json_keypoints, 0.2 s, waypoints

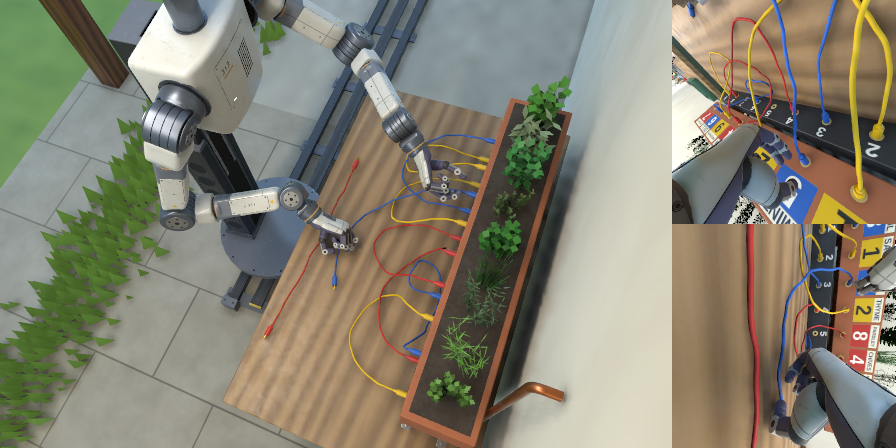R 432 -239 4, 31 -66 -68, 91 41 1, 15, tips 17 26 107, 17 68 108, 6 44 73, -10 39 63, -22 40 56. L 707 -18 169, 99 4 -16, 6 83 55, 27, tips 15 -26 124, 24 -68 125, 6 -68 125, -10 -40 66, -21 -39 59. Base. Camera 746 -736 1422, -23 37 -90, 94 32 -10
{"right": {"points": [395.2, -159.8, 86.0, 415.9, -246.7, 3.9, 448.1, -232.2, 4.3], "thumb": [17.4, 25.6, 106.8], "index": [17.1, 68.2, 107.8], "middle": [6.5, 43.7, 73.1], "ring": [-10.0, 38.9, 63.3], "little": [-21.9, 39.9, 56.4]}, "left": {"points": [588.7, -22.7, 188.1, 708.3, 1.5, 181.4, 705.7, -37.3, 155.7], "thumb": [14.7, -26.0, 124.1], "index": [23.8, -67.6, 125.2], "middle": [6.0, -67.6, 125.0], "ring": [-9.5, -40.4, 65.7], "little": [-20.9, -38.6, 59.1]}, "base": [0.0, 0.0, 0.000]}

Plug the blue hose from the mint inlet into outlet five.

{"right": {"points": [398.4, -169.3, 106.1, 418.7, -256.3, 23.9, 451.8, -241.4, 24.3], "thumb": [17.5, 25.5, 106.4], "index": [16.8, 69.3, 107.6], "middle": [6.5, 43.8, 73.5], "ring": [-10.0, 39.3, 64.9], "little": [-21.2, 39.7, 57.6]}, "left": {"points": [588.7, -23.0, 188.1, 708.3, 1.3, 181.3, 705.6, -37.7, 155.6], "thumb": [14.5, -25.6, 123.9], "index": [23.9, -68.7, 124.9], "middle": [6.1, -67.7, 124.8], "ring": [-9.6, -40.5, 65.6], "little": [-20.7, -38.7, 58.6]}, "base": [0.0, 0.1, 0.001]}
